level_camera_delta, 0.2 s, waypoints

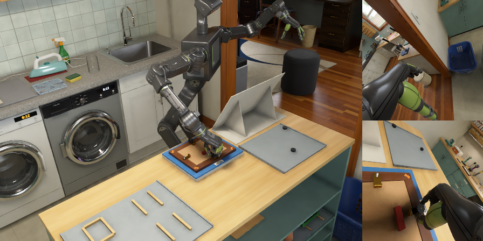R 99 1000 1378, -1 100 0, 99 1 -14, 12, tips 16 29 124, 15 67 125, 7 45 63, -10 41 57, -22 41 51. L 661 730 2213, 0 100 0, -94 0 34, 96, tips 15 12 123, 21 -106 124, 4 -106 125, -13 -107 122, -28 -104 102. Base. Camera 1061, -3 50 86, 100 6 0

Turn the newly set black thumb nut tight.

R500500500500448500501t500499500i500500500m500500500r500500500l501499501 L499500499 B500500500
